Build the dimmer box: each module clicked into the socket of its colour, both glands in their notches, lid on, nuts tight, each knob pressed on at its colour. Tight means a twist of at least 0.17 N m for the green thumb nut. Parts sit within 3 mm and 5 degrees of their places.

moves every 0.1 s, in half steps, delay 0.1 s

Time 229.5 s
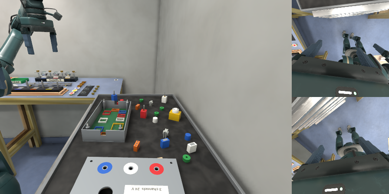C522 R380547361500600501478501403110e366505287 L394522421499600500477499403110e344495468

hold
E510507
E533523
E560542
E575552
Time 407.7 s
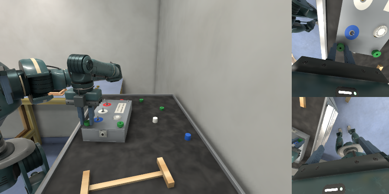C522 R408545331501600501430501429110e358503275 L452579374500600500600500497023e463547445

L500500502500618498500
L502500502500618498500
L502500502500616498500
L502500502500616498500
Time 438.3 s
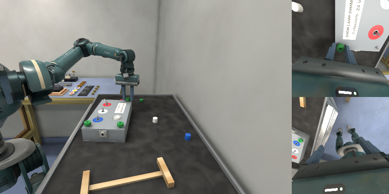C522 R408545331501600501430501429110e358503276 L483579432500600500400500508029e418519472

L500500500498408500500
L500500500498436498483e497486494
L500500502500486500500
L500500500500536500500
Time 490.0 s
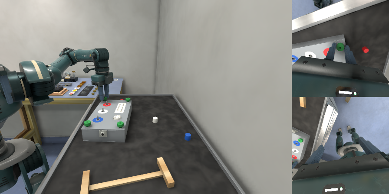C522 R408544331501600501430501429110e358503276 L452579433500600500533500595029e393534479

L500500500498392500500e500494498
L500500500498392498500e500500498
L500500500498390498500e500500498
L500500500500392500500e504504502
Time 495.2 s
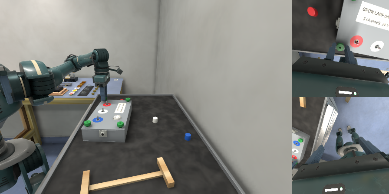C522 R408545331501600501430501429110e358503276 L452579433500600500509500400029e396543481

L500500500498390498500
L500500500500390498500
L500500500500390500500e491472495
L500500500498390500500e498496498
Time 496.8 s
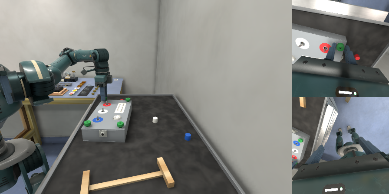C522 R408545331501600501430501429110e358503276 L452579433500600500490500599029e393534479

L500500500500394500500e502504502
L500500500500412500500e502504502
L500500500500440498483
L500500500500486500500
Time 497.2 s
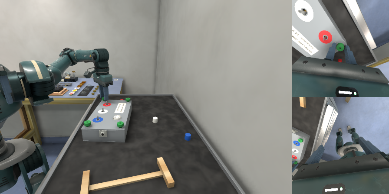C522 R408544331501600501430501429110e358503276 L452579433500600500426500568029e393534479

L500500500500530500500
L500500500500570502500e511528507
L500500500502594502500
L500500500502606500500
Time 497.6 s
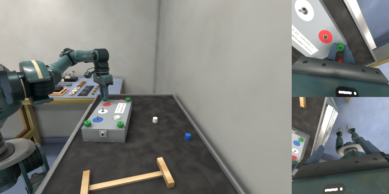C522 R408545331501600501430501429110e358503276 L452579433500600500436500577023e394536479

L500500500502606500500e512534505
L500500500502606500500
L500500500502606502500e516534505
L500500500502606502500
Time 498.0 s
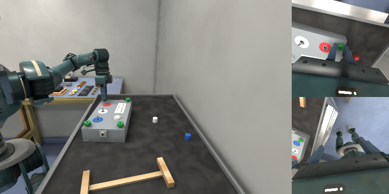C522 R408545331501600501430501429110e358504276 L452579433500600500506500600023e396543481

L500500500502608500500e506514501
L500500500502608500500e500498500
L500500500502606500500
L500500500502606500500e498496500
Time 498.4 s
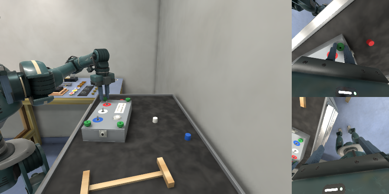C522 R408544331501600501430501429110e358503276 L452579433500600500567500574023e398546481

L500500500500606500500
L500500500500606500500e496496500
L500500500500608500500e496496500
L500500500502608500500
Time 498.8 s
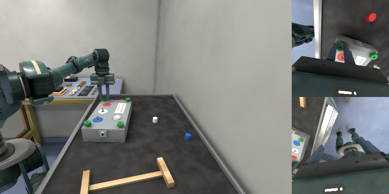C522 R408545331501600501430501429110e358503276 L452579433500600500600500508023e398546481

L500500500502606500500e500500500
L500500500502606500500
L500500500500484500500e502502500
hold
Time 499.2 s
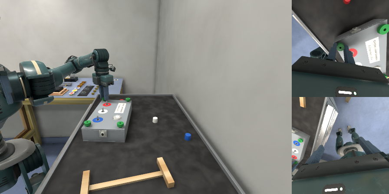C522 R408545331501600501430501429110e358504276 L452579433500600500578500437023e398546481

hold
hold
hold
L500500500500502500500
L500500500500508500500
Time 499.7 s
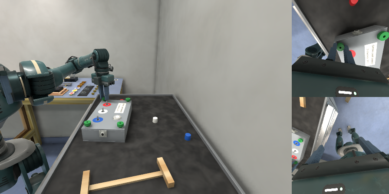C522 R408545331501600501430501429110e358503276 L452579433500600500587500450023e398546481

L500500500500512500500
L500500500500514500500
hold
hold
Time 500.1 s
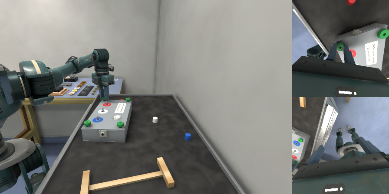C522 R408545331501600501430501429110e358503276 L452579433500600500584500445023e398547481

L500500500500504500510
L500500500500504500506
hold
hold
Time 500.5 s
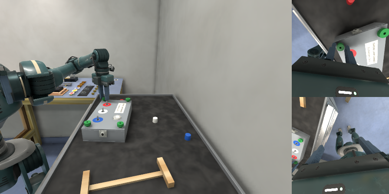C522 R408545331501600501430501429110e358503276 L452579433500600500583500444029e398547481

L500498500
L500486502e498482498
L505472508500502500506e498468496
L523462530500506500500e500472498
L543460556500512500500e506470495
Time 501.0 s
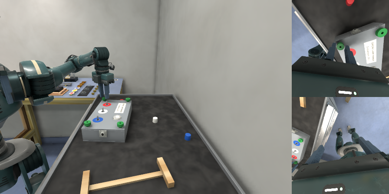C522 R408544331501600501430501429110e358503276 L452578434500600500582500443029e398544481

L559474581500516500500e506470495
L566494592500518500500
L562520587502516500500
L550540570502514500500
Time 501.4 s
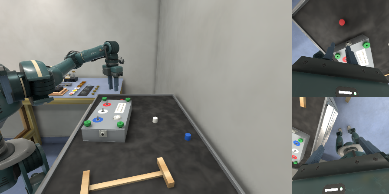C522 R408544331501600501430501429110e358503276 L463571448500600499576500435035e399539480

L532546541
L514540517502504500500
L502526504
L500514500
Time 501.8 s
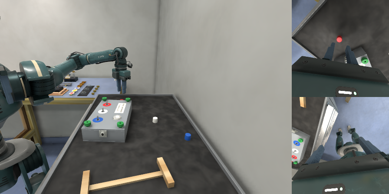C522 R408545331501600501430501429110e358503276 L471579458500600500571500430035e401540480

L500506500
hold
hold
hold
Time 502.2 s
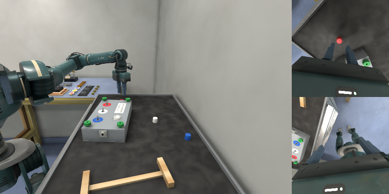C522 R408545331501600501430501429110e358503276 L471581458500600500571500430035e401541480

L498514502
L496528504
L496546504
L498556504e490520503
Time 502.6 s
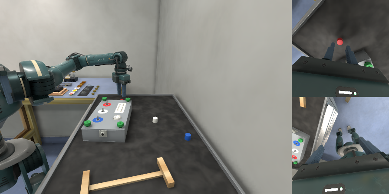C522 R408545331501600501430501429110e358503276 L471585459500600500571500430035e400541480

L500550502
L500536500
L500520500
hold
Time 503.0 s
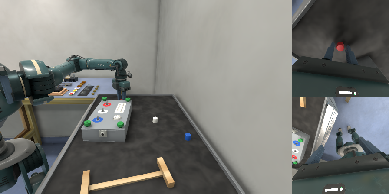C522 R408545331501600501430501429110e358503276 L470594459500600500571500430035e399544481

hold
L500498500500500500476
hold
hold
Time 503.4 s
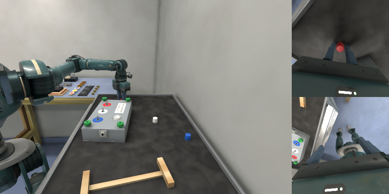C522 R408545331501600501430501429110e358503276 L471595459500600500571500430032e399544481

hold
hold
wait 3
L500488500
L500472500
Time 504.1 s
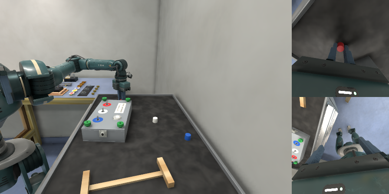C522 R408545331501600501430501429110e358503276 L470594459500600500571500430022e399544481

L500446500
L500424496
L497408484e516480497
L489406467e512468495
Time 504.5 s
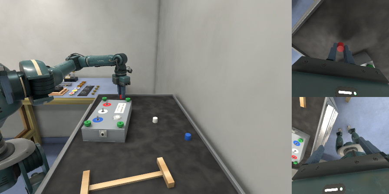C522 R408545331501600501430501429110e358503276 L470584459500600500571500430022e399541480

L478430436e505460493
L470460406498502500500e507464493
L464480393
L464486391498502500500
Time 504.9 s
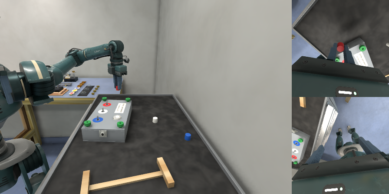C522 R407544331501600500430501429110e358503276 L466569447500600501571500430022e401534479

L467488399498502500500
L470490410
L478492436
L486498459
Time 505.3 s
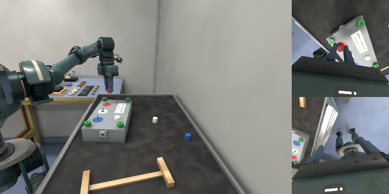C522 R408545331501600500430501429110e358503276 L459567427500600501570500429022e408531478

L494504480
L499508492
L500510498
L500508500
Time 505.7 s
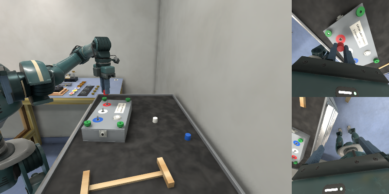C522 R408545331501600501430501429110e358503276 L457567421500600500570500429022e411531477

hold
hold
hold
L500512500
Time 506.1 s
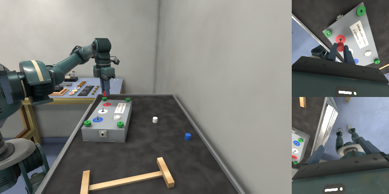C522 R408545331501600501430501429110e358503276 L457568421500600500570500429022e411531477

L500530502
L502542502500502500500
L500546502
L500542500
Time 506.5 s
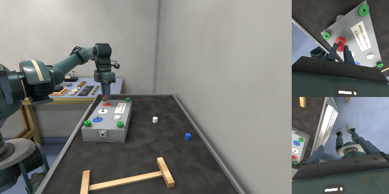C522 R408545331501600501430501429110e358503276 L457574422500600500569500428022e409532478

L500536500
L500532500
L498530500
L498536500
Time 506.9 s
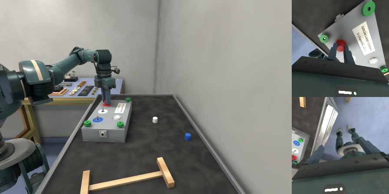C522 R407544331501600501430501429110e358503276 L458579422501600500570499428022e408532478

L498536500
hold
L500526500
L500526500
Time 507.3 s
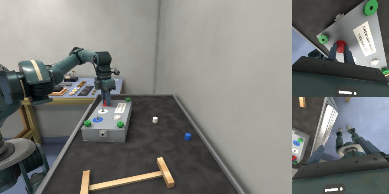C522 R407545331501600501430501429110e358503276 L457581421501600500570499429022e408532478

hold
hold
L502502502500500502500
L500502500498500502510
L500502500498500502506
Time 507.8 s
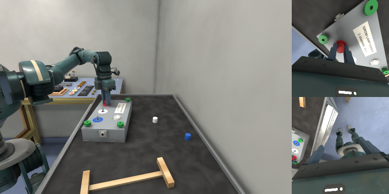C522 R408545331501600501430501429110e358503276 L458581422500600500570500428022e408532478

L498498500
L500484500500500498500
L504472498496500496508
L522454496491500493500
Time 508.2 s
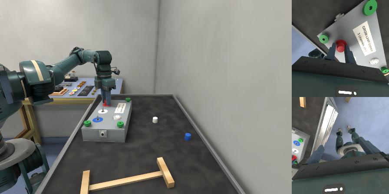C522 R408544331501600501430501429110e358503276 L457580421501600499570499428028e408532478

L545446490487500489500
L577460483487498491500
L600484477491498493500
L614500474
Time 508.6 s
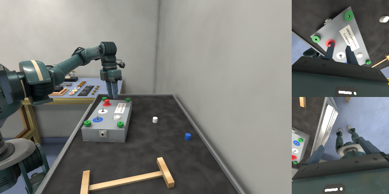C522 R407544331501600500430501429110e358503276 L466571420506599492570490429036e413533478

L616502472500498496500
L614502472
L614502474502498498500
L616502474504498498500
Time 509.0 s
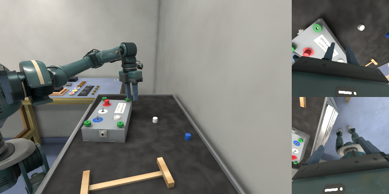C522 R408544331501600500430501429110e358503276 L493571413508599490570487430036e433535471

L612506474504498498500
L596526477509498505500
L573544483513498511500
L541546490513498513500
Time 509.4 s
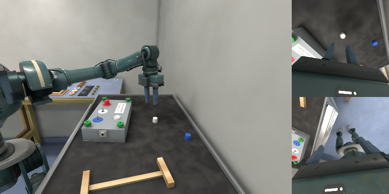C522 R408544331501600500430501429110e358503276 L514574408506600494572492431036e454547457

L518536496511500509500
L504522500
L500512500
hold
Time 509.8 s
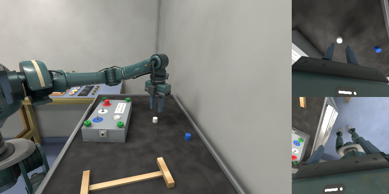C522 R408544331501600501430501429110e358503276 L518580407500600500572500430036e461554448

L500504500
L500502500
hold
hold
L498512502
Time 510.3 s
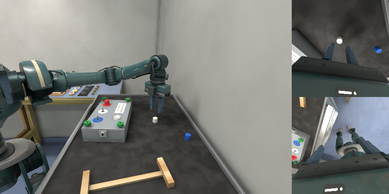C522 R408545331501600501430501429110e358503276 L518581407500600500572500430036e461553449

L499528506
L499546506
L500556504
L500552500
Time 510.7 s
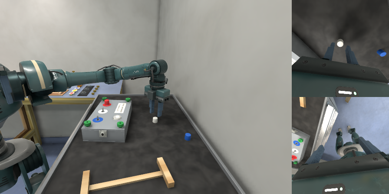C522 R408545331501600501430501429110e358503276 L517588408500600500572500431036e459552451

L500538500
L500520500
hold
hold
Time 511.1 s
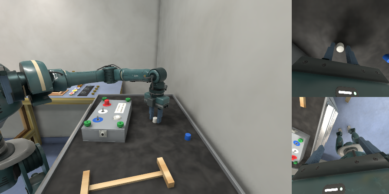C522 R408545331501600501430501429110e358503276 L517594408500600500572500431036e458552453

L500498500500500500475
hold
L500500500
hold
